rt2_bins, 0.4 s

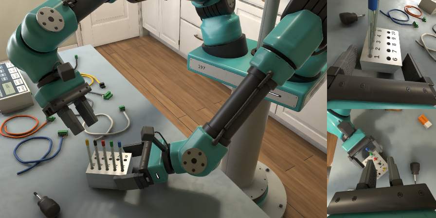R 823 -19 184, -2 69 -72, 100 2 -1, 26. L 763 30 43, 53 -79 -31, -83 -56 0, 94. Camera 1120 451 606, -62 -52 -59, -64 77 0

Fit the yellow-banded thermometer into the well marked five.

0 129 115 151 128 128 128 185 120 140 134 128 128 128 0
